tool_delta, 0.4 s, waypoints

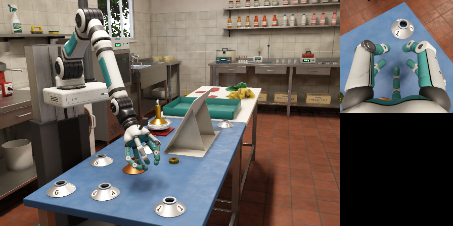R -85 440 1049, 43 72 -55, -82 56 10, 55, tips 0 -36 146, 34 -11 146, 21 28 146, -20 29 146, -34 -11 146. Base. Camera 543, 0 24 97, 100 2 0

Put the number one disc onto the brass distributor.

R501500501500500500501t500500500i500500500m500501500r500500500l500500500 B577469500
